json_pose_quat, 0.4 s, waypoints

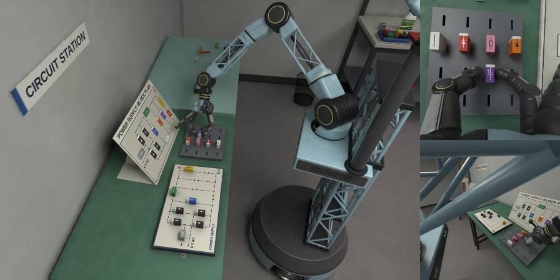R 684 35 33, -8 53 -84, 98 21 5, 24, tips 0 -25 176, 30 125 157, 0 22 178, -30 125 157. Camera 243 1141 1127, 23 -68 -70, -94 -35 2
{"arm": {"position": [0.684, 0.035, 0.033], "rotation": [0.204, -0.597, -0.752, -0.194], "gripper": 0.024, "thumb": [0.000, -0.025, 0.176], "index": [0.030, 0.125, 0.157], "middle": [0.000, 0.022, 0.178], "ring": [-0.030, 0.125, 0.157]}}

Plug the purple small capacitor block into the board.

{"arm": {"gripper": 0.010, "thumb": [0.000, -0.020, 0.176], "middle": [0.000, 0.016, 0.178]}}
